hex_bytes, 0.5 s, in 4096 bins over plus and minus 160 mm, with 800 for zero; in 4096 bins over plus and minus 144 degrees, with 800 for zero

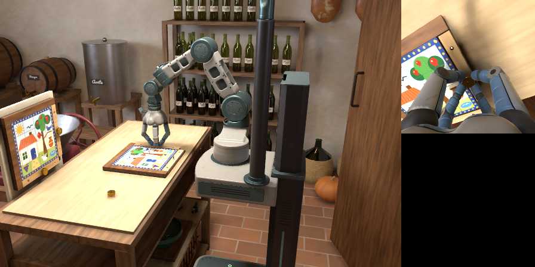R -207 636 1588, 0 100 0, 100 0 7, 22, tips 0 -20 158, 22 0 157, 0 21 158, -20 0 157. Base. Camera 1510, 0 35 94, 100 0 0

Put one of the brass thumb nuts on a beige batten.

8097FF8008008016E6C657FA6EA85196F80088F7E097C8986A6800883800800800
